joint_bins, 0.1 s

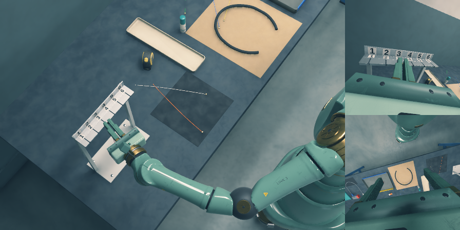R joints 140 37 -88 102 -99 141 -161, 311 -155 579, 0 0 -100, 0 100 0, 110. L joints 39 63 -22 61 149 -32 110, 626 579 362, 98 -19 -4, -19 -98 -1, 5. Torso joints 445. Base. Camera 68 843 1644, 30 -29 -91, -76 -64 -4

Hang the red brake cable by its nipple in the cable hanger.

128 128 128 128 128 128 128 255 128 128 128 128 128 128 128 0 128 128 128 128
